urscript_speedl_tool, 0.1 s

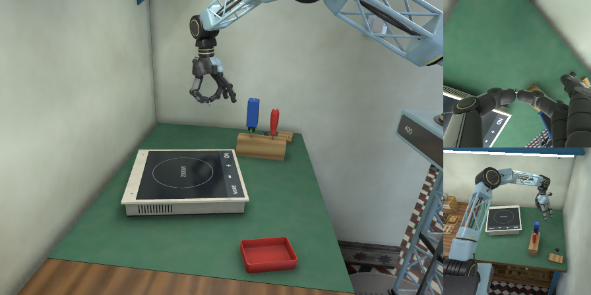R -34 359 1179, 8 100 4, 85 -9 51, 1, tips 0 -15 158, 30 94 176, 0 10 160, -30 94 176. Base. Camera 557, 2 43 90, 100 -4 0

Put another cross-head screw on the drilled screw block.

speedl(in_tool([0.137, 0.223, -0.011, 0.00, -0.03, 0.11]), a=5)
rq_move(255)
set_thumb([0.000, 0.000, 0.000])
set_index([0.000, 0.000, 0.000])
set_middle([0.000, 0.000, 0.000])
set_ring([0.000, 0.000, 0.000])
set_base([0.000, 0.000, 0.00])
